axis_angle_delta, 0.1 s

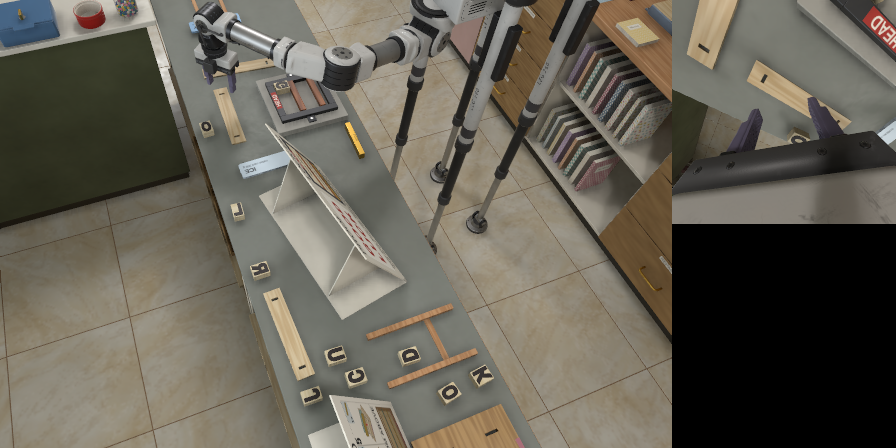R 813 -179 87, 0 -2 -100, -63 77 -1, 64. Base. Camera 1085 1010 1212, -27 -46 -84, -89 45 4

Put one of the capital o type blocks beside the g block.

position: 4.6 3.8 -0.7; rotation: 0.02 -0.02 -1.00 22.0
